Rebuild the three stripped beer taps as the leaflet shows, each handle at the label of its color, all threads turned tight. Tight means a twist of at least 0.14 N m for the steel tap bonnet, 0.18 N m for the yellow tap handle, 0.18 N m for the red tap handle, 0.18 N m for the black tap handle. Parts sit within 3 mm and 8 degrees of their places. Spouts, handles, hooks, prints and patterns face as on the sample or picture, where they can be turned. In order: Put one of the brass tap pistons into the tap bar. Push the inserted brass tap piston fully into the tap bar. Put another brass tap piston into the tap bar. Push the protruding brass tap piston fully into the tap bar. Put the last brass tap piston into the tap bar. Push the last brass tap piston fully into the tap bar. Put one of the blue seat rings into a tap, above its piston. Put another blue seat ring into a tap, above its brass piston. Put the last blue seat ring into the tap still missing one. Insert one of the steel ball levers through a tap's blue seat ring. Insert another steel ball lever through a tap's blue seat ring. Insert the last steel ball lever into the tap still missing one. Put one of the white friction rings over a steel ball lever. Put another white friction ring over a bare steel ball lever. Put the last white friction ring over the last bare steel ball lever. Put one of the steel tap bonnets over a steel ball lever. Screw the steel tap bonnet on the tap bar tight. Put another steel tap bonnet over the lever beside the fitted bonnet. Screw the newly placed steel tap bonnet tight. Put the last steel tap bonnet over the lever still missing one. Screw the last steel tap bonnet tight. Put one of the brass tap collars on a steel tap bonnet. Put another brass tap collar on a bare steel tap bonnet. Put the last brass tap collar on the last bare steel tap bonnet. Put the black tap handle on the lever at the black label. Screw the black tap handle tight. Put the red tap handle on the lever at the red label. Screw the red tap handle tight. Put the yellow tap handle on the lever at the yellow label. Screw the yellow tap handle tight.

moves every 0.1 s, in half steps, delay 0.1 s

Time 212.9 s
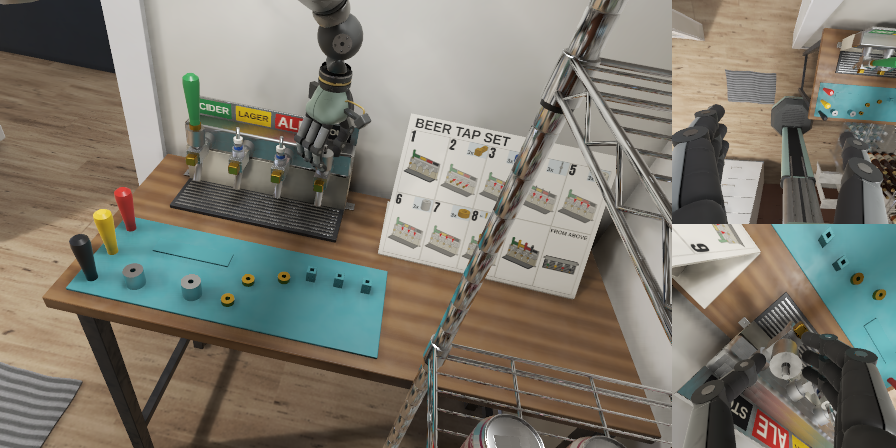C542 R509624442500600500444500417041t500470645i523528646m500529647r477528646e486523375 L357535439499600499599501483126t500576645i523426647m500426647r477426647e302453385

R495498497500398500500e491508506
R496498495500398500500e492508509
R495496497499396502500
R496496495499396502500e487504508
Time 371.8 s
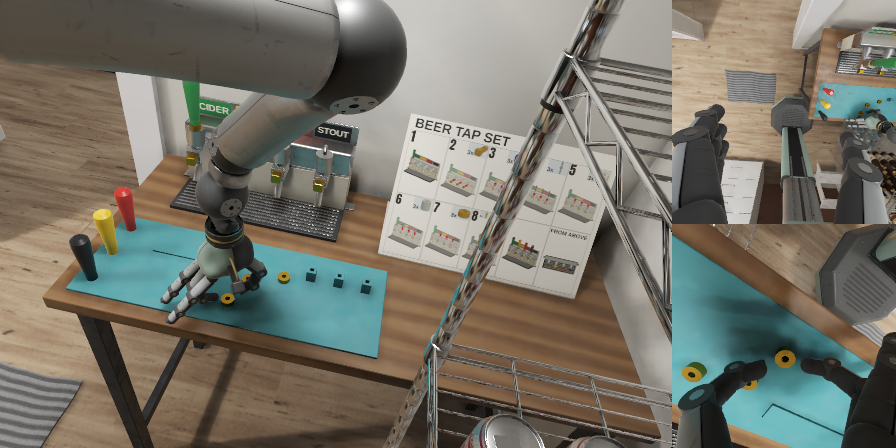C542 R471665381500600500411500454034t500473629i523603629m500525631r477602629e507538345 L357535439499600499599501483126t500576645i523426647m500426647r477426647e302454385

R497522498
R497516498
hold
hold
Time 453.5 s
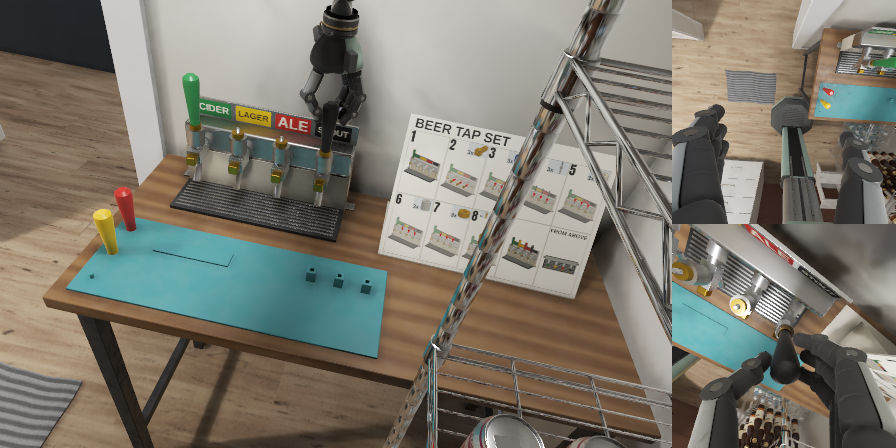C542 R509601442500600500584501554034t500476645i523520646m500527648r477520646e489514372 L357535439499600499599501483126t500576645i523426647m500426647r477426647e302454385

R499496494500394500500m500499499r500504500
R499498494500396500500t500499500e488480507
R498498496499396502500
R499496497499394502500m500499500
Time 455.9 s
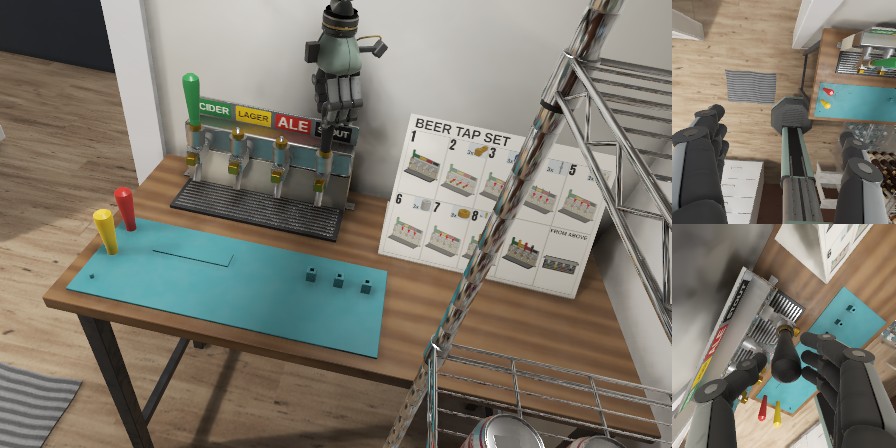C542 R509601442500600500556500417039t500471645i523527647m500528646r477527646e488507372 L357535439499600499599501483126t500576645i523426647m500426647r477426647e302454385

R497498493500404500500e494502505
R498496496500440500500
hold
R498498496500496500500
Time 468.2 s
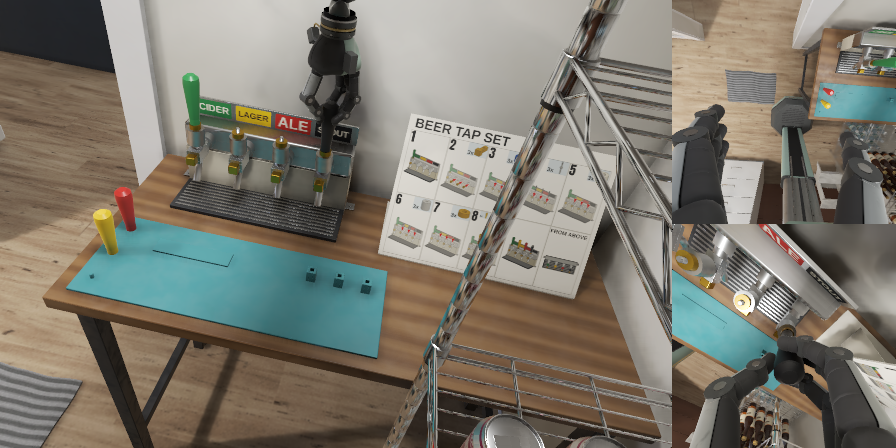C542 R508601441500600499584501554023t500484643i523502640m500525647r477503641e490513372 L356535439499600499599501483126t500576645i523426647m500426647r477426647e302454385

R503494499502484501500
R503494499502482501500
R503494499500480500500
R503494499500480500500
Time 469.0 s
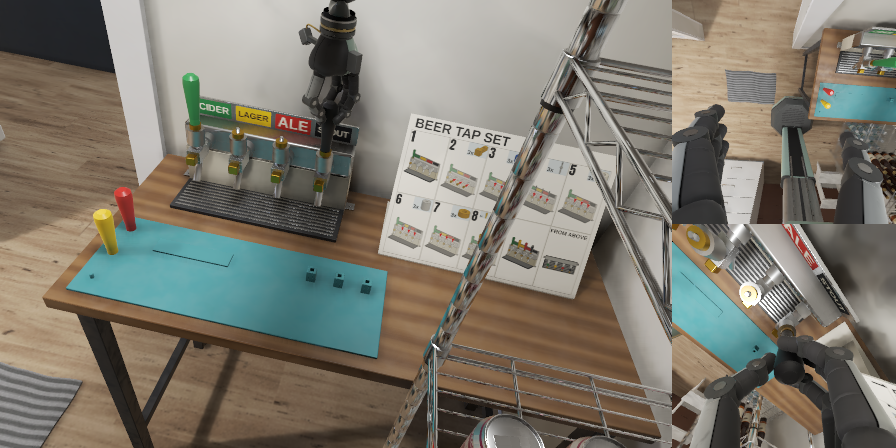C542 R508601441500600499572500569023t500484643i523502640m500525647r477503641e490512372 L356535439499600499599501483126t500576645i523426647m500426647r477426647e302454385

Rt500514494m500485496
Rt500499500m500499500
Ri500501500m500501500r500501500
hold
Rt500501499i500502500m500501500r500502500
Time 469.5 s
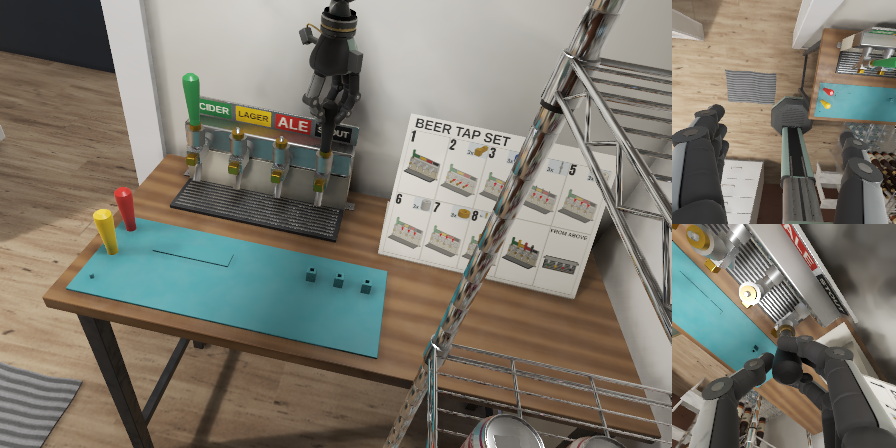C542 R508601441500600499572501570028t500480644i523502640m500526647r477502640e489512372 L357535439499600499599501483126t500576645i523426647m500426647r477426647e302454385

R499496497t500501499i500502500m500502500r500503500
Rt500497499i500506501m500505500r500508501
Rt500492500i500517504m500508500r500521505
Rt500486500i500522505m500510499r500528505
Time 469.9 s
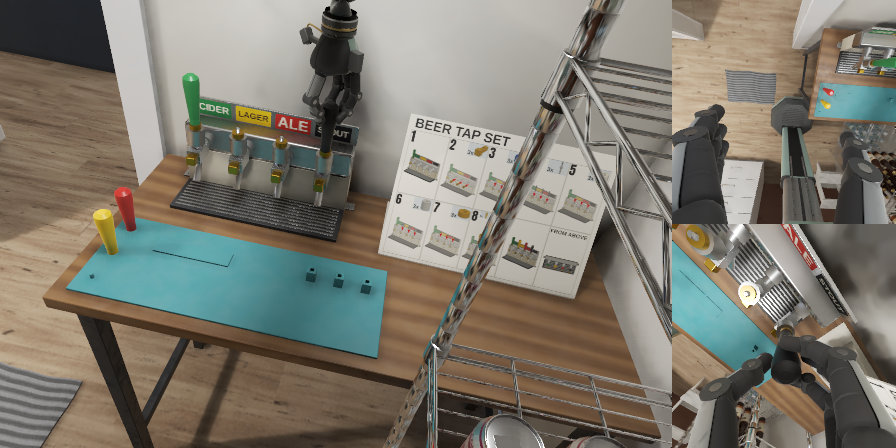C542 R509601441500600499571501570033t500478644i523506641m500529647r477507641e489512372 L357535439499600499599501483126t500576645i523426647m500426647r477426647e302454385

Rt500488501i500520505m500506500r500520505
Rt500494501i500513503m500502500r500510502
Ri500507501m500499500
Rm500498499
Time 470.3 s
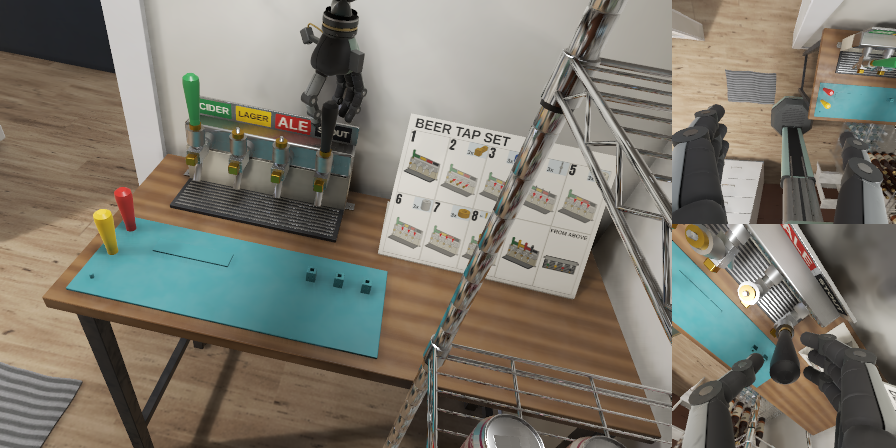C542 R509601441500600499571501570051t500467645i523528646m500536647r477530646e489512372 L357535439499600499599501483126t500576645i523426647m500426647r477426647e302454385

Ri500502500m500497500
Rm500497500
Rm500497500
Rr500501500
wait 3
R498482496500492500500
R498456496500478500500
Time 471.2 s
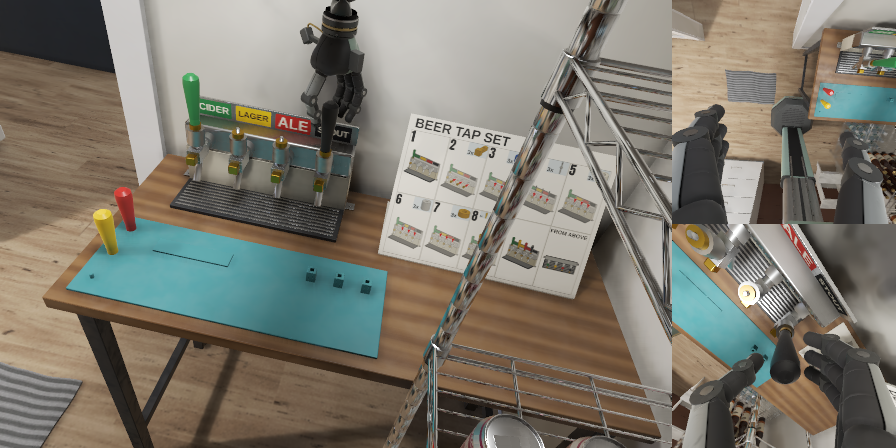C542 R509601441500600499571501570047t500467645i523531646m500531646r477531646e489512372 L357535439499600499599501483126t500576645i523426647m500426647r477426647e302454385

R495434489500458500500
R494422474500442500500
R484426455500426500500
R470442438499412502500e538446441
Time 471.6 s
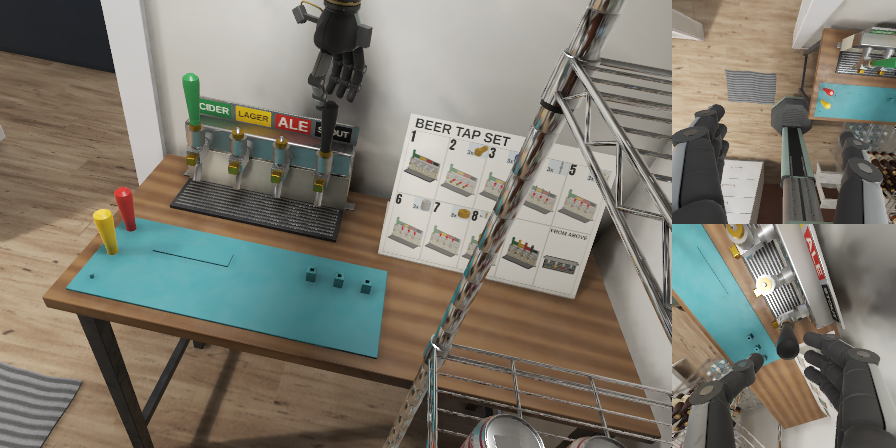C542 R508589439500600500548500588046t500467645i523531646m500531646r477531646e492503368 L357536439499600499599501483126t500576645i523426647m500426647r477426647e302454385

R445470438499412502500
R419504459499430502500
R401528478499444502500
R395536491499452502500
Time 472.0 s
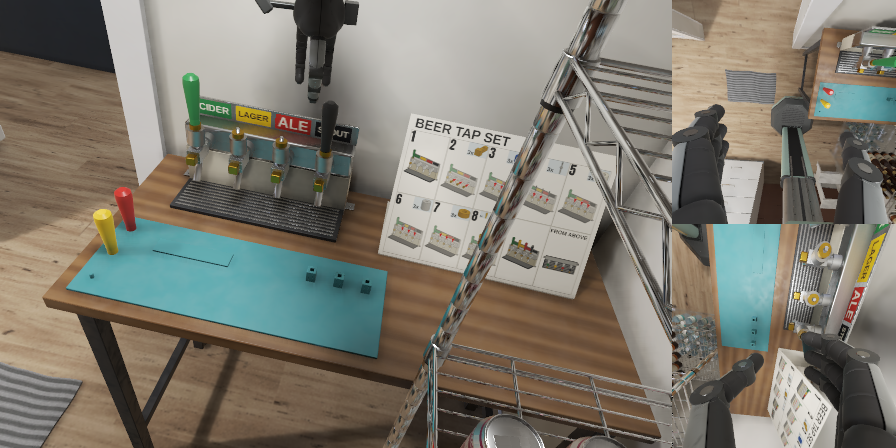C542 R498582428501600500489500599046t500467645i523531646m500531646r477531646e499496356 L357535438499600500599501483126t500576645i523426647m500426647r477426647e302454385

R395538494499456502500e482506526
R396540492500456500500e476504532
R397538488500456500500e474508535
R399536489499458502500e469508539
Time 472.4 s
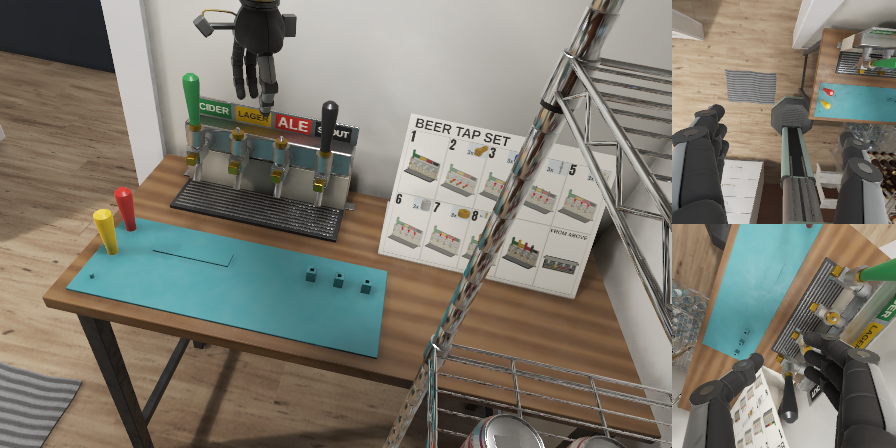C542 R472592427501600500451501587046t500467645i523531646m500531646r477531646e496497362 L357536439499600499599501483126t500576645i523426647m500426647r477426647e302454385

R400538490499458502500
R399540492502458501500
R396540492502456501500
R399538492499456502500
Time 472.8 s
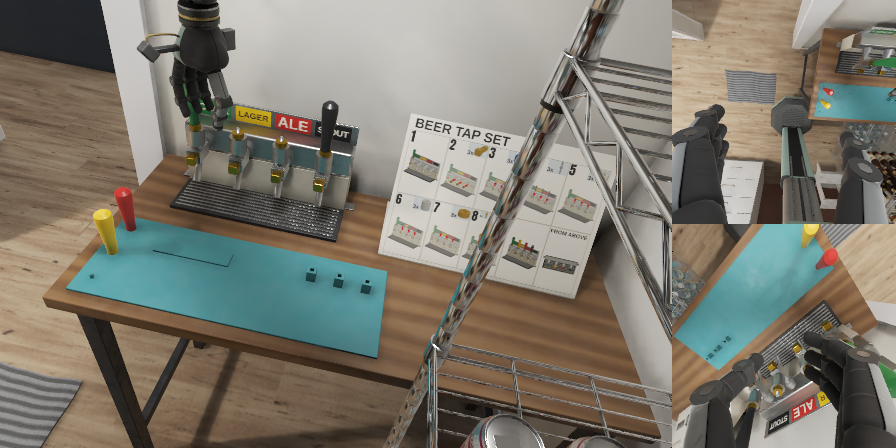C542 R451601425501600500426501567046t500467645i523531646m500531646r477531646e488500371 L357535439499600499599501483126t500576645i523426647m500426647r477426647e302454385

R399538492499456502500e442514550
R400538490502458501500e436514548
R400542490502458501500e431522547
R407550490500460500500e431530545
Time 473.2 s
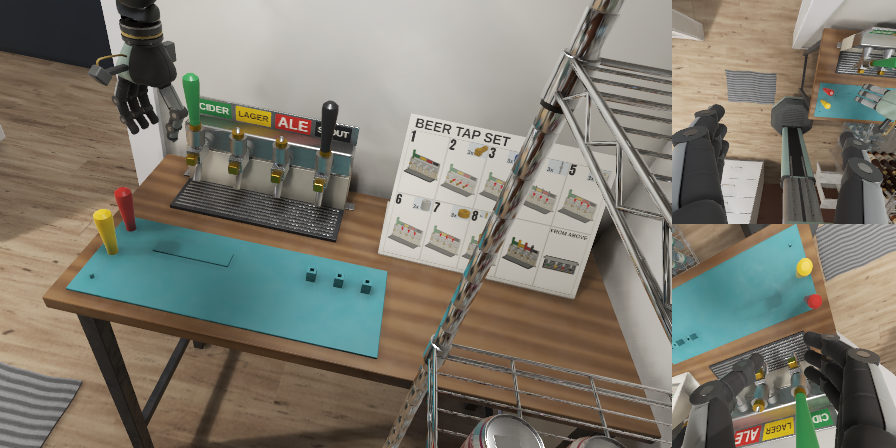C542 R431609425501600500409501542046t500467645i523531646m500531646r477531646e478502379 L357535439499600499599501483126t500576645i523426647m500426647r477426647e302454385

R426562495500468500500e441540537
R450578495502480501500e452550528
R473582496502488501500
R492576497
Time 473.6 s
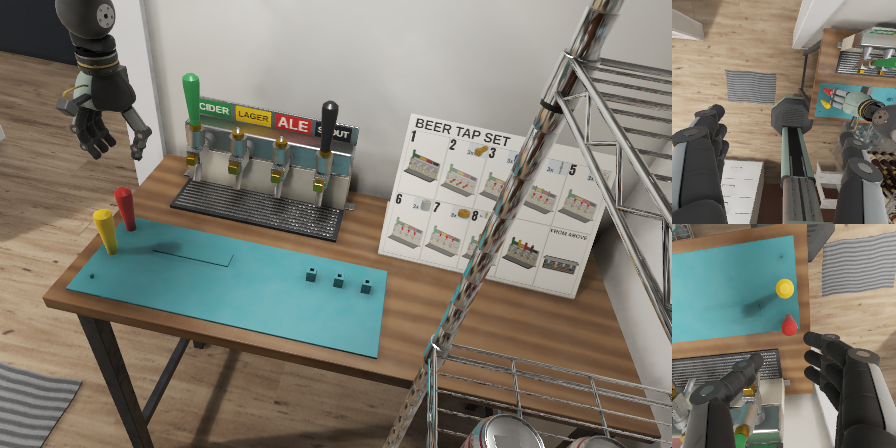C542 R415623424501600500402501520046t500467645i523531646m500531646r477531646e465510387 L356536439499600499599501483126t500576645i523426647m500426647r477426647e302454385

R499560497
R501544496
R502524497
hold
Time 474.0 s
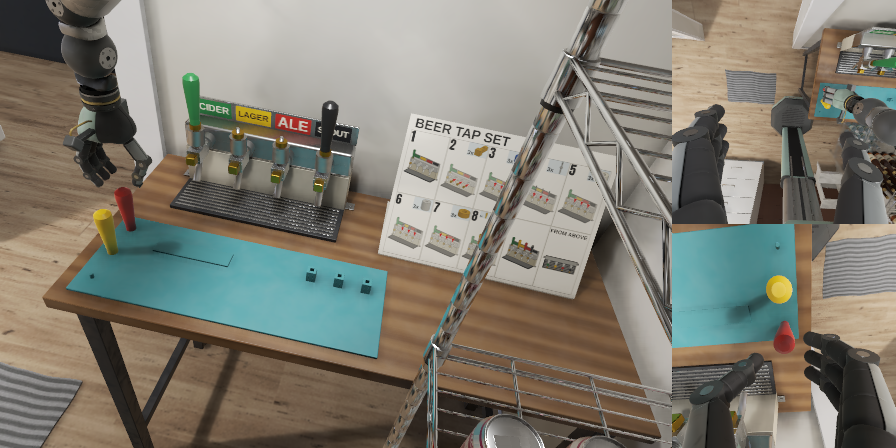C542 R414638424501600500402501518046t500467645i523531646m500531646r477531646e461521389 L356535439499600499599501483126t500576645i523426647m500426647r477426647e302454384

R499500497
hold
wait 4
R503498499
hold
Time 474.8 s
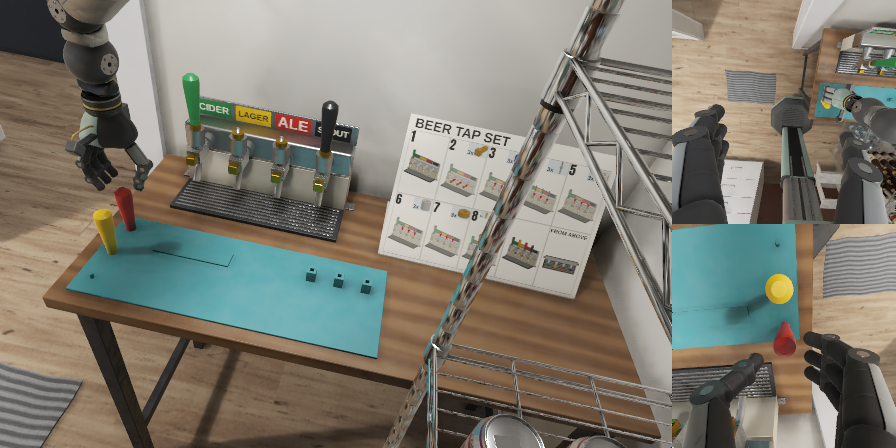C542 R414638424501600500402500518046t500467645i523531646m500531646r477531646e461521389 L356535439499600499599501483126t500576645i523426647m500426647r477426647e302454385

hold
hold
R500508493
R498520489
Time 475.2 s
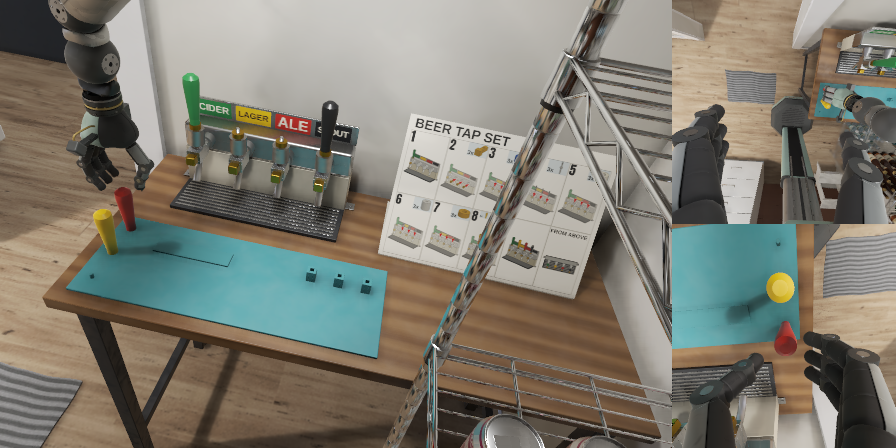C542 R414639424500600500402500518046t500467645i523531646m500531646r477531646e462521389 L356535439499600499599501483126t500576645i523426647m500426647r477426647e302454384

R500528490
R501530496
R499526497
R499516497e488512504
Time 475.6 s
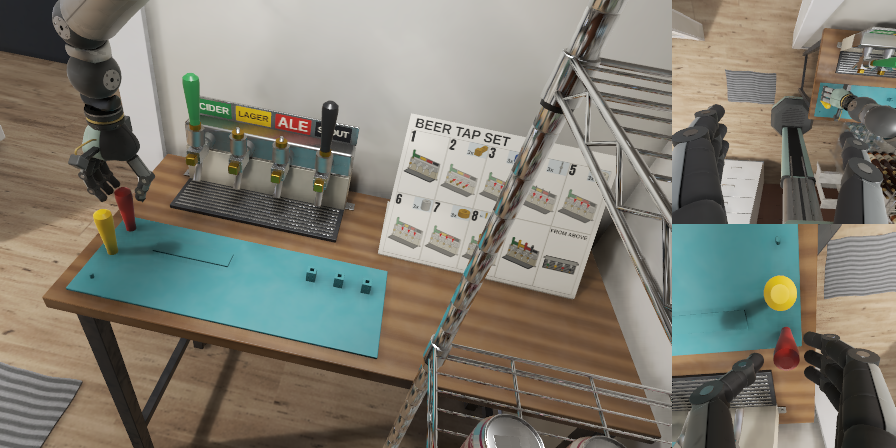C542 R414645423501600500402501518046t500467645i523531646m500531646r477531646e461525389 L356535439499600499599501483126t500576645i523426647m500426647r477426647e302454384

R499508497e492502502
hold
hold
hold
hold
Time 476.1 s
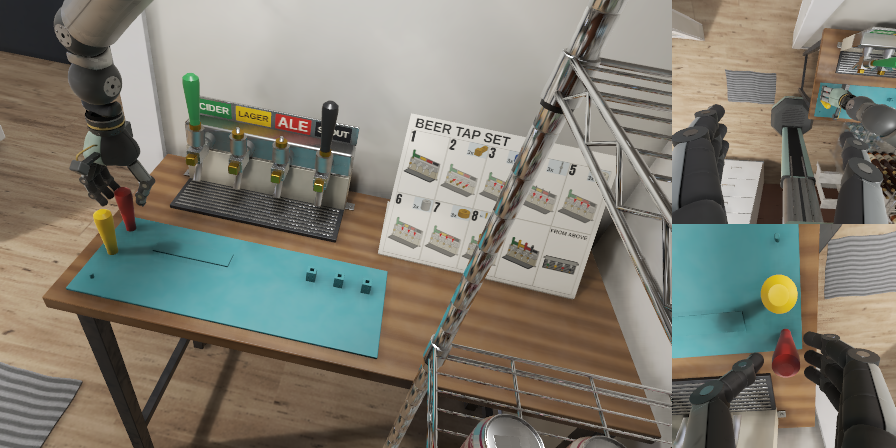C542 R414647423500600500402500518046t500467645i523531646m500531646r477531646e460526390 L356535439499600499599501483126t500576645i523426647m500426647r477426647e302454385

Rt500503500i500497500m500497500r500497500
Rt500507500i500493500m500493500r500493500
Rt500510500i500490500m500490500r500490500
Rt500502500i500500501m500499500r500500501
Rt500505499i500498500m500498500r500498500
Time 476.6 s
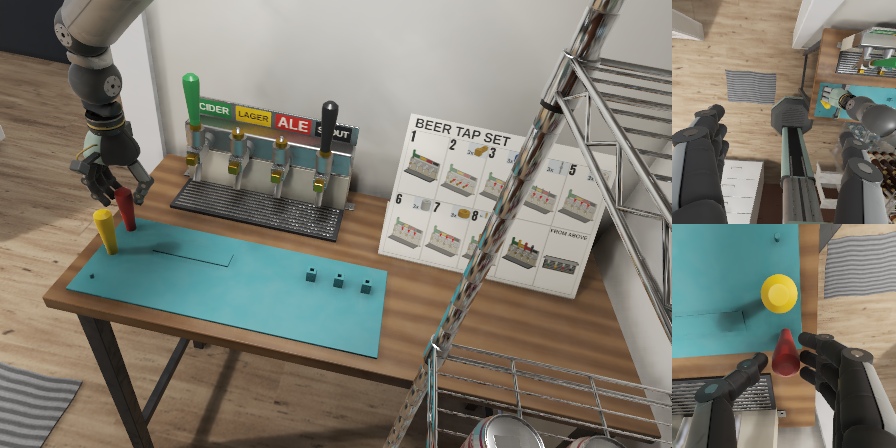C542 R414647423500600500402500518033t500474645i523524646m500524646r477524646e460526390 L356535439499600499599501483126t500576645i523426647m500426647r477426647e302454385

Rt500501500i500499500m500499500r500499500
Rt500505500i500494500m500495500r500494500
Rm500495500
Rt500501500i500499500m500499500r500499500
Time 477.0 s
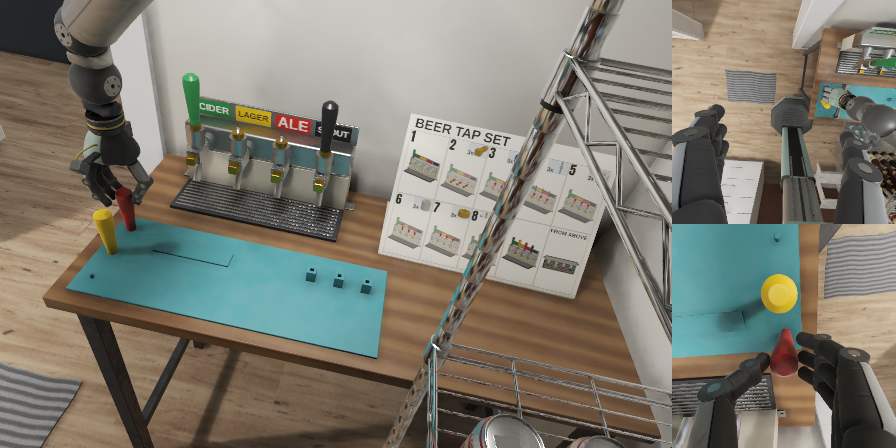C542 R414647423500600500402500518030t500476645i523522647m500523647r477522647e460526390 L356535439499600499599501483126t500576645i523426647m500426647r477426647e302454385

Rt500505498i500499499m500497499r500499499
Rt500509496i500497498m500495498r500497498
Rt500512496i500495498m500493498r500496498
R501484498t500510497m500492498
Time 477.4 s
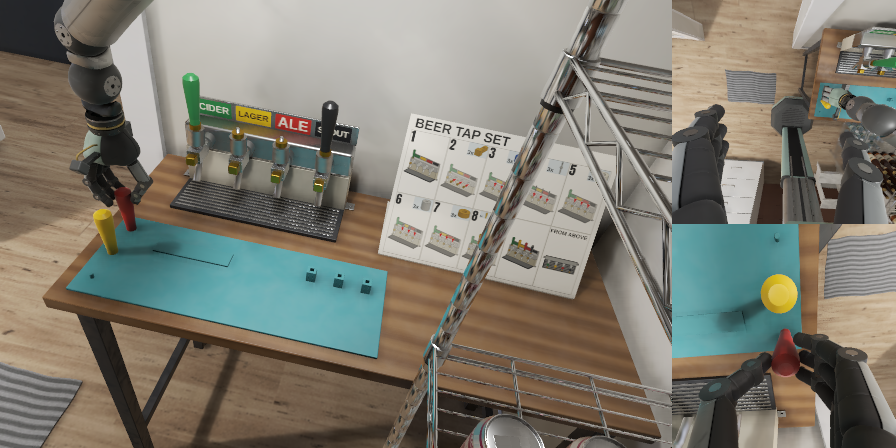C542 R414647423500600500402500518027t500479644i523518645m500524647r477518645e460526390 L356535439499600499599501483126t500576645i523426647m500426647r477426647e302454385

R501458498i500497499m500489497r500497499
R507440500500494500500i500498500m500487497r500497500
R521436502500482500500i500498500
R534446504500472500500t500508498
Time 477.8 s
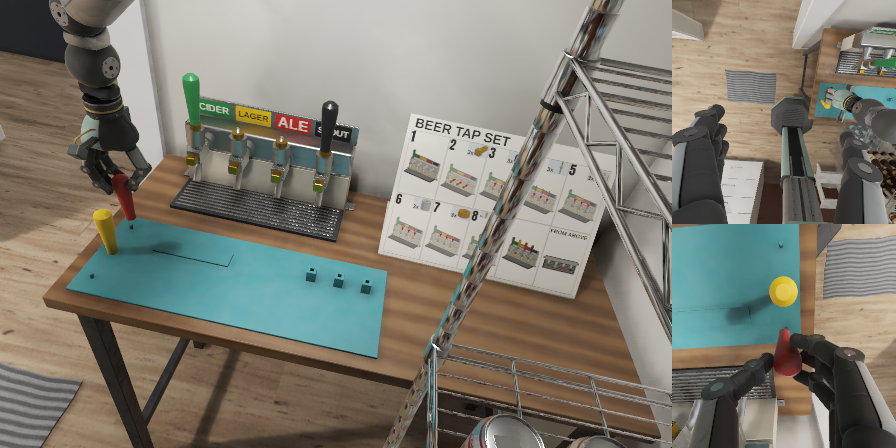C542 R415637423500600500401500514027t500481643i523515645m500525647r477516645e462521389 L356535439499600499599501483126t500576645i523426647m500426647r477426647e302454385

R537460506499468502500m500486496r500499500
R542468507497466501500
R543470508498464499500e522484489
R542472507500462500500t500507498m500488497
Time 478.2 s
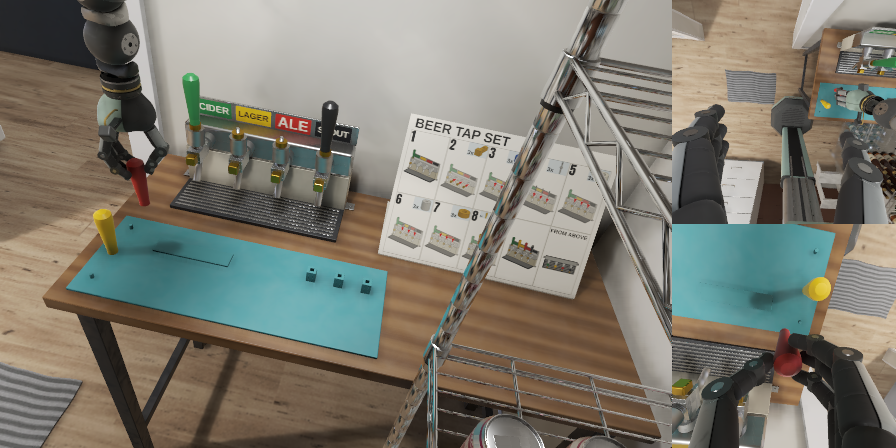C542 R424629425500600500401500489027t500481644i523514645m500525647r477515645e468513386 L356535439499600499599501483126t500576645i523426647m500426647r477426647e302454385

R542472507500462500500t500506498m500489497
R543470505500464500500e526482484
R542470507500464500500t500505499i500501501m500488497r500501501e528496483
R542472507500464500500e523488484
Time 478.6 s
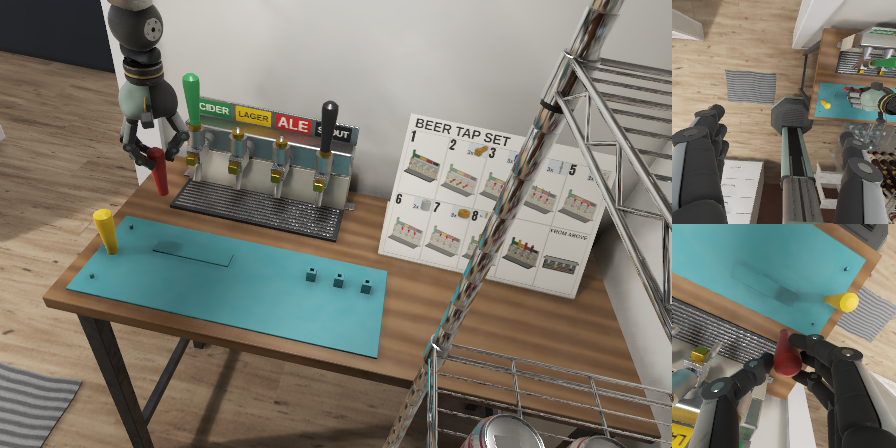C542 R433623426500600500408500461027t500481644i523514645m500525647r477515645e474508383 L356536439499600499599501483126t500576645i523426647m500426647r477426647e302454385

R540470508500464500500e520480485
R542470507500464500500t500505499m500491498e523494484
R540470508500464500500t500504499i500501500r500501500e524492483
R542472507500462500500t500503499m500492498
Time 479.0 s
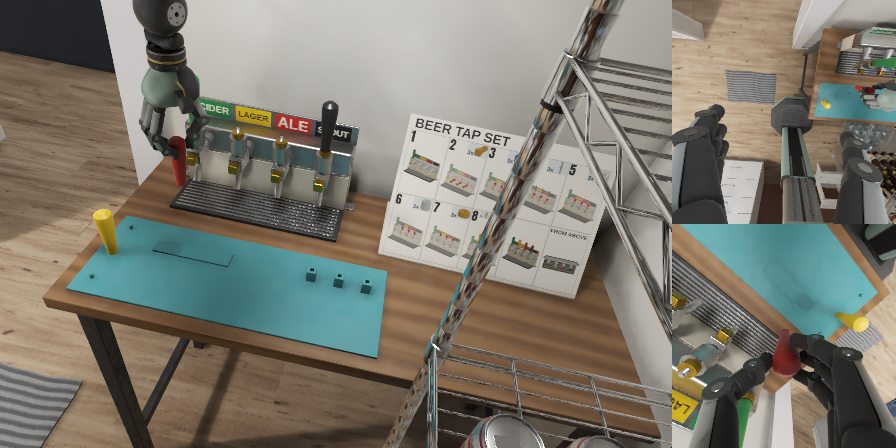C542 R443616429500600500424500435027t500479645i523515646m500524647r477516646e482505377 L356535439499600499599501483126t500576645i523426647m500426647r477426647e302454385

R540470505500464500500t500502499i500502500r500502500
R540470505500464500500m500493498e517494485
R540472505500464500500m500491497e516498487
R542472507500464500500t500506499i500499500r500499500e516500487
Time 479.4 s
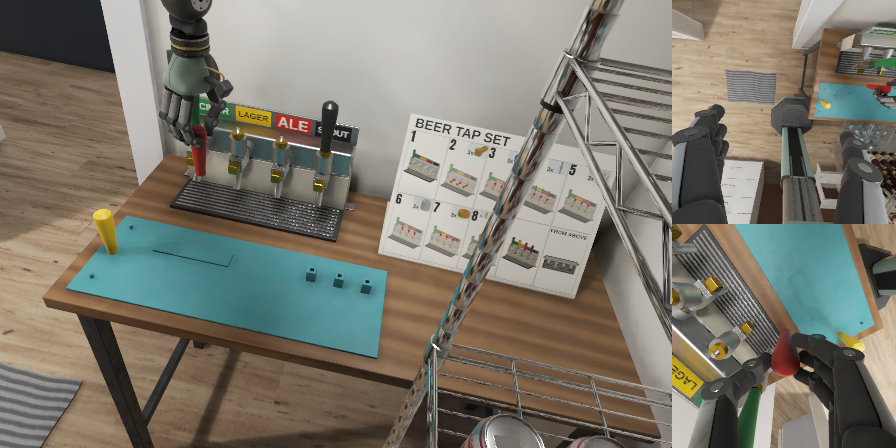C542 R453610430500600500445500416028t500478645i523517646m500523647r477517646e486502373 L356535439499600499599501483126t500576645i523426647m500426647r477426647e302454385

R542470507501464498500t500509497i500498499m500490497r500498499e516502487
R540470505500462500500t500511496i500497499r500497499
R539470507500462500500t500510497
R540470505500464500500t500508497i500499500m500489497r500499500
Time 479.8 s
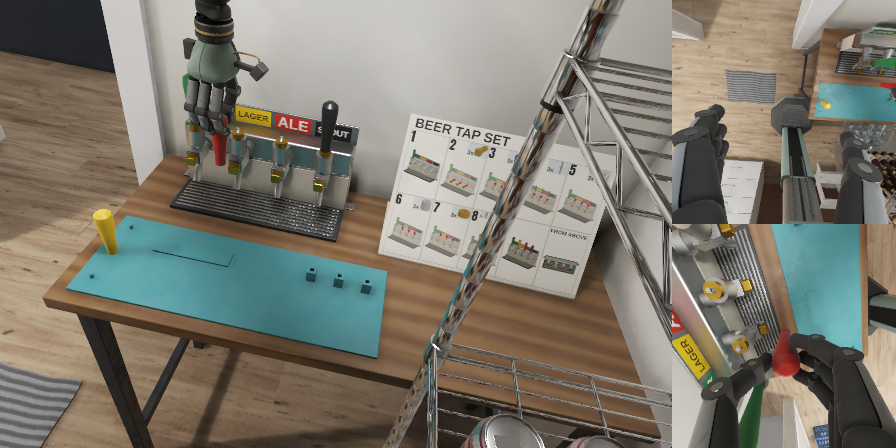C542 R461605432500600500467500405027t500479644i523515645m500524647r477515645e489502370 L357535439499600499599501483126t500576645i523426647m500426647r477426647e302454385

R540470505500464500500t500507498
R542470507500464500500t500506498m500489497e503494495
R540470508500462500500m500490497e503496495
R542470507501462498500t500505499m500490498e503494495
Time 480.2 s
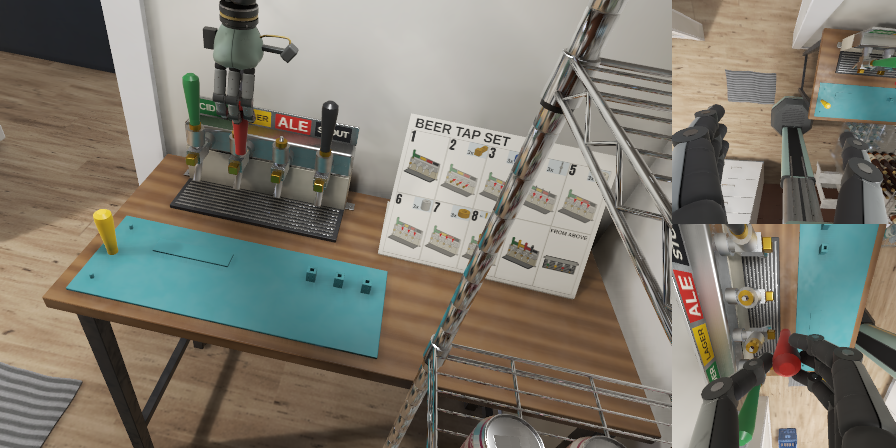C542 R471598434499600500498500400027t500480644i523514645m500524647r477515645e491498367 L357535439499600499599501483126t500576645i523426647m500426647r477426647e302454385

R540470505501464498500i500501501r500501501e501488496
R539470507500464500500e492482502
R538472512500464500500
R536482525500468500500t500504499m500492498
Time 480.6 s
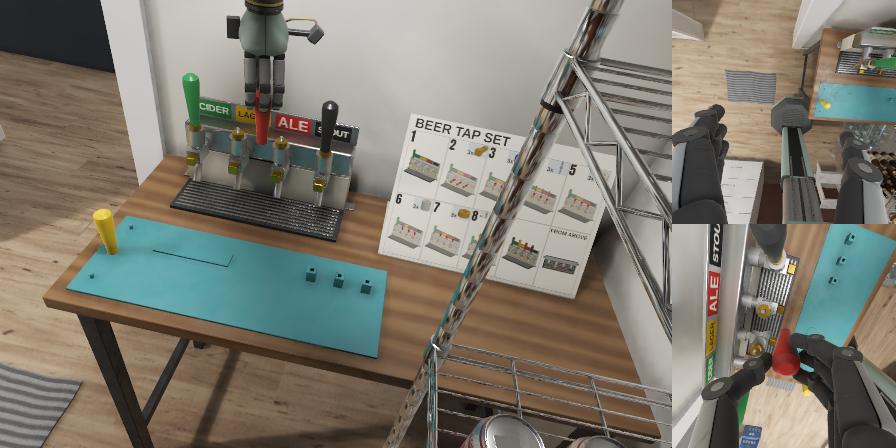C542 R481592436500600500526500403027t500479645i523516646m500524647r477516646e491494366 L357535439499600499599501483126t500576645i523426647m500426647r477426647e302454385

R531498540500476500500t500503499i500501500r500501500e470520537
R521508544501486498500t500502499m500493498e464530546
R511512537501494498500i500502500r500502500e467526538
R504508522
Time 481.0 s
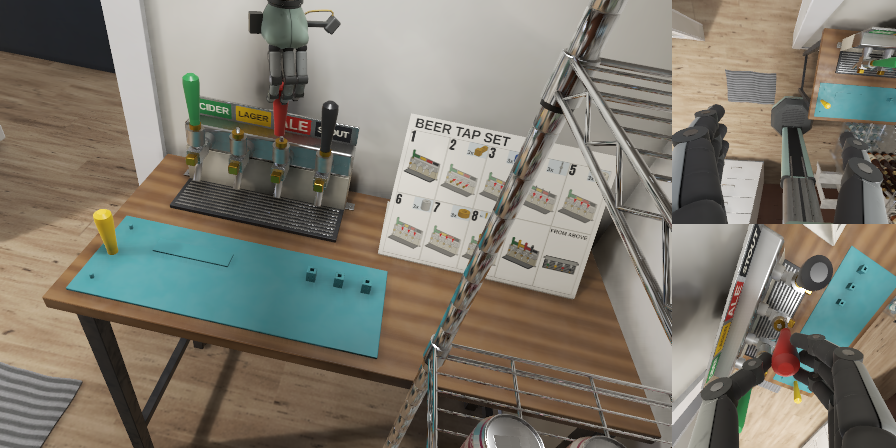C542 R486593444500600500537500407028t500478645i523516646m500524647r477517646e487497371 L357535439499600499599501483126t500576645i523426647m500426647r477426647e302454385

Rt500505499i500499500m500492498r500500499
R498496496t500508498m500491498r500498500
Rt500510497i500497499m500490497r500497499
Rt500509497
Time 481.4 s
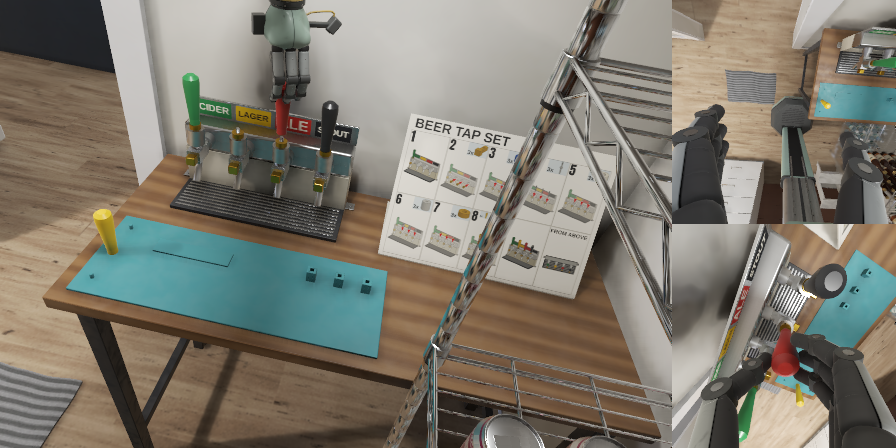C542 R486594446500600500537500407027t500479645i523516646m500524647r477517646e485499373 L357535439499600499599501483126t500576645i523426647m500426647r477426647e302454385

Rt500507498i500499500m500491498r500499500
Rt500505498i500501500m500492498r500501500
Rt500504499
Rt500503499
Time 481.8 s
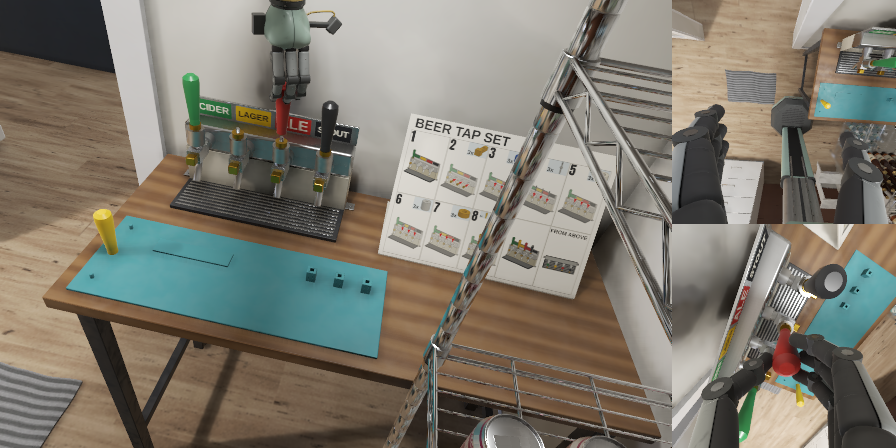C542 R486594446500600500537500407027t500479645i523515645m500524647r477516645e485499373 L357535439499600499599501483126t500576645i523426647m500426647r477426647e302454385

R496496495r500501501
Rt500504499m500490498
Rt500505498m500490497
R497498498
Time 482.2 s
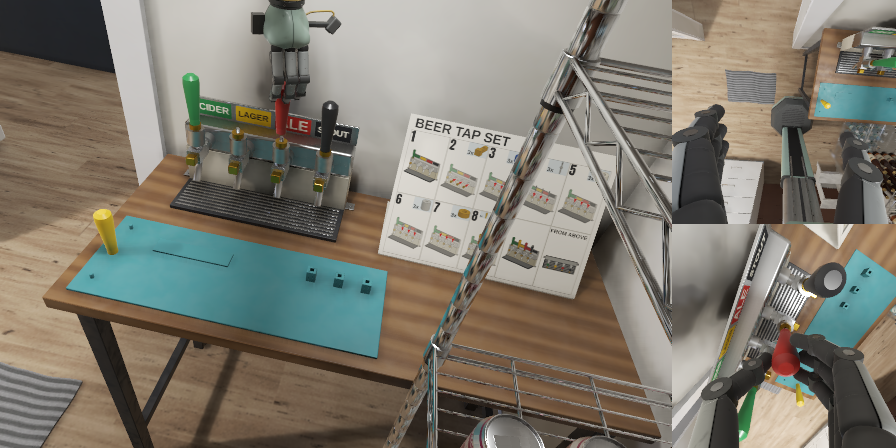C542 R486593446500600501537501407027t500479645i523516645m500524647r477517646e485499373 L357535439499600499599501483126t500576645i523426647m500426647r477426647e302454385

Rt500505499m500492498r500499500
Rm500491498
R498498496t500506498
Rt500506498
Rt500505499m500492498
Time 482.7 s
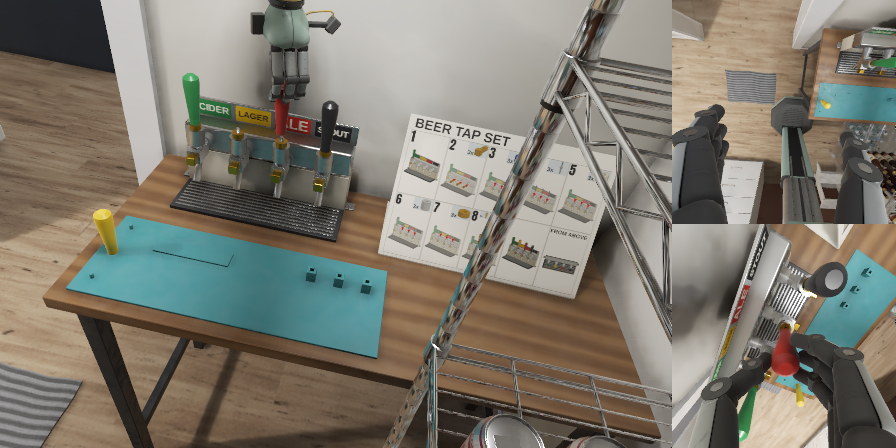C542 R486594446500600501537500407027t500478645i523516645m500523647r477516646e485499373 L357535439499600499599501483126t500576645i523426647m500426647r477426647e302454385

Rt500504499m500493498r500501500
Ri500501501
Rt500504499
Rt500503499
R499502494
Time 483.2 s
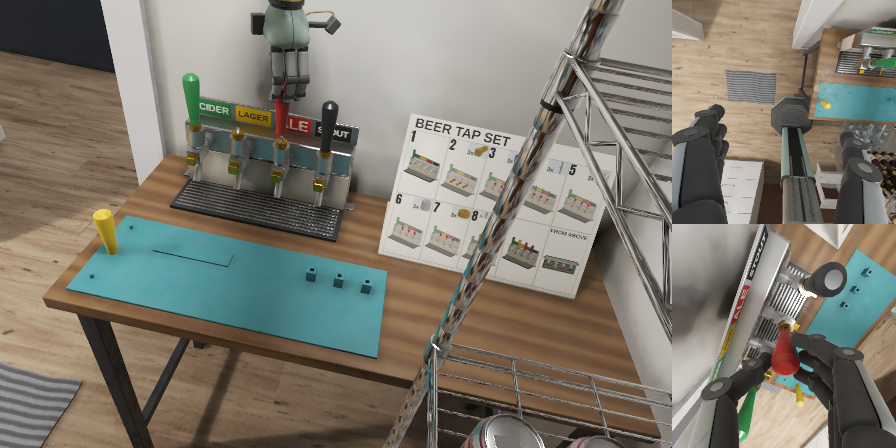C542 R486594446500600501537501407028t500478645i523517646m500524647r477517646e485499373 L357535439499600499599501483126t500576645i523426647m500426647r477426647e302454385

R501506496m500494498
R501508496
R498506496t500504499m500493498
R498506496t500505499
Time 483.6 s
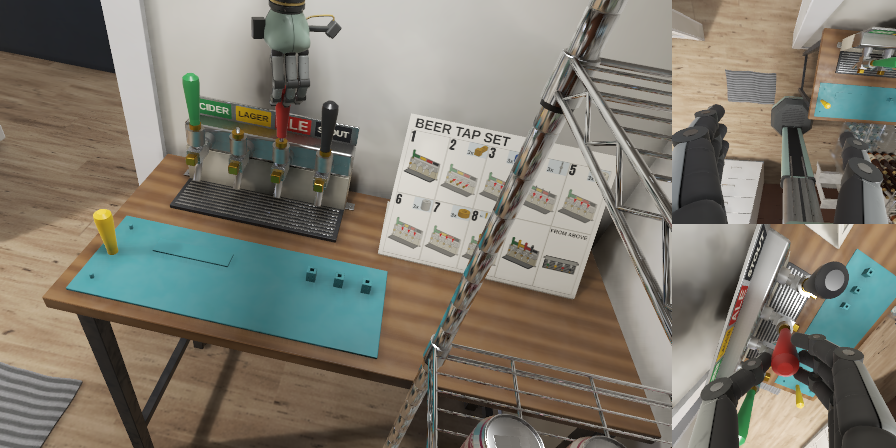C542 R486596446500600500537500407028t500478645i523517646m500523647r477517646e485500373 L357535439499600499599501483126t500576645i523426647m500426647r477426647e302454385

R497508498m500492498
hold
Rm500493498
Rt500504499
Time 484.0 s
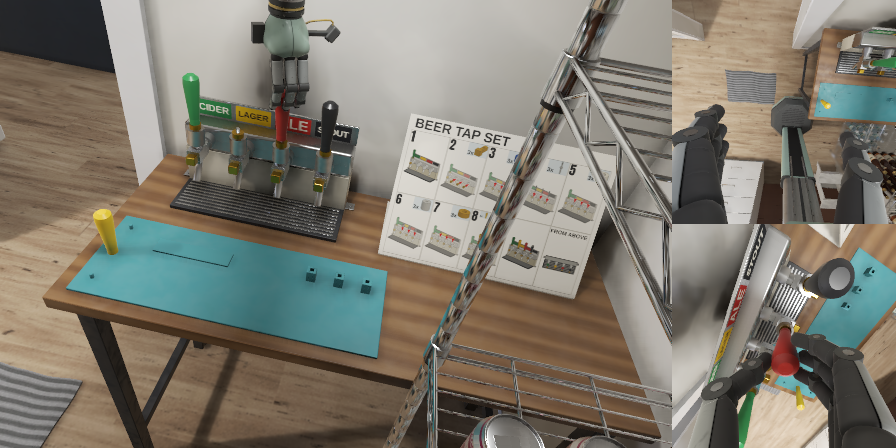C542 R486597446500600501537501407028t500478645i523517646m500523647r477518646e485501374 L357535439499600499599501483126t500576645i523426647m500426647r477426647e302454385

Rt500503499m500494498
hold
Rr500501500
hold
Rt500504499m500493498
R499498497500502500500t500505499r500499500
R499498497500516500500m500492498
R499498497500532500500
R499498497500552500500m500493499
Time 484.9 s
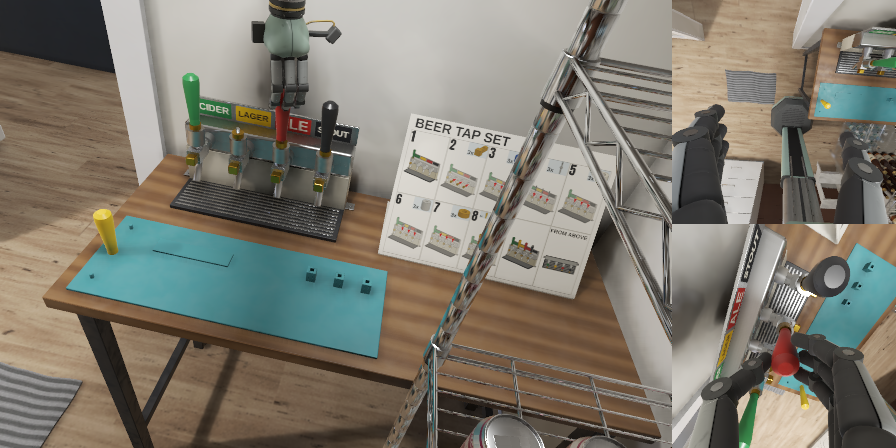C542 R487597446500600501526501403028t500478645i523517646m500523647r477517646e485502374 L357535439499600499599501483126t500576645i523426647m500426647r477426647e302454385

R498496499500568500500t500504499r500501500
R499496497501584498500t500503499m500494498
R501498498501594498500t500502499i500501500m500494498
R501498498500600500500r500501500
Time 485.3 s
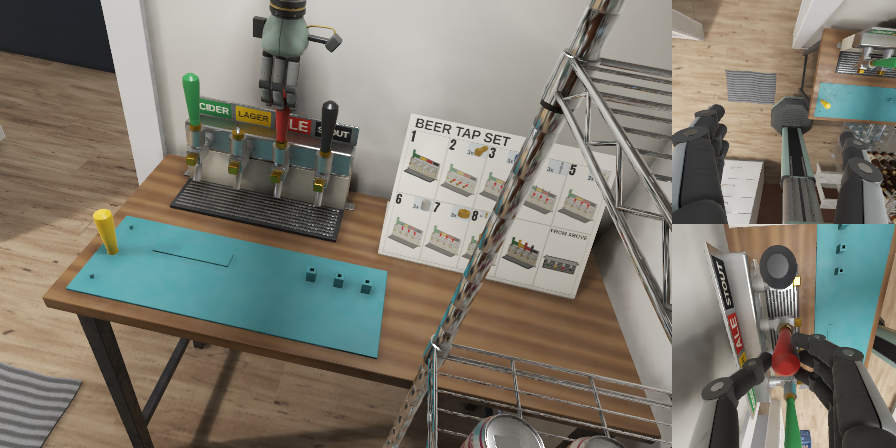C542 R487597446500600501466501406028t500478645i523517646m500524647r477518646e487505373 L357535439499600499599501483126t500576645i523426647m500426647r477426647e302454385

R501498496500600500500m500495499e492510509
R501498496501600498500t500503499m500493498
R501496496501602498500t500505499i500499500m500492498r500499500e489498509
R501498496500604500500t500506498i500498499r500498499
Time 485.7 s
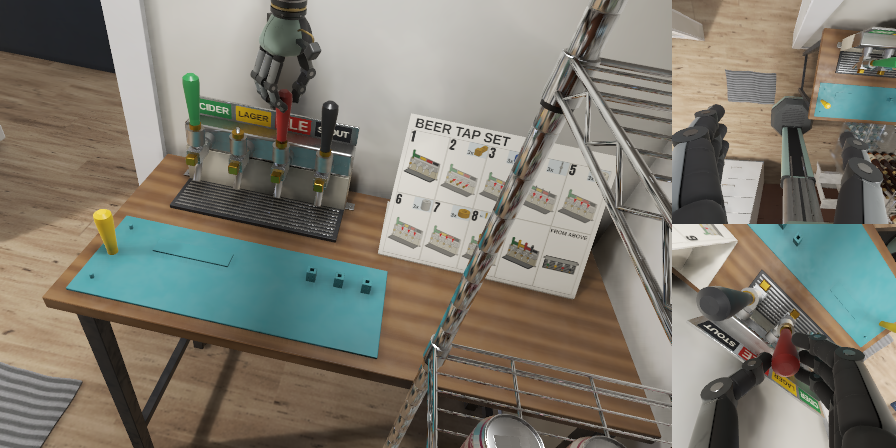C542 R488597446500600500410501456028t500478645i523518646m500524647r477518646e487506373 L357535439499600499599501483126t500576645i523426647m500426647r477426647e302454385

R499496494501600498500m500491497e493502507
R499498494501602498500m500492498e493502507
R499498494500602500500m500491498e489498509
R497496493500602500500
